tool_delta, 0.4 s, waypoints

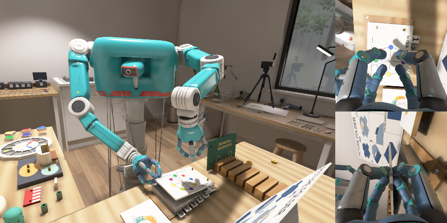R -18 418 561, 65 3 -76, 46 78 43, 5, tips 0 -9 120, 9 0 119, 0 9 120, -10 0 120. L 103 322 574, 20 96 17, 98 -19 -7, 25, tips 0 19 123, 19 0 123, 0 -19 123, -19 0 123. Base. Camera 477, 1 29 96, 100 -5 0

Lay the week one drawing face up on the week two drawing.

R503502501497504504502t500499500i501500500m500501500r499500500 L539547510534497506505t500503500i502500500m500497500r498500500 B500500500
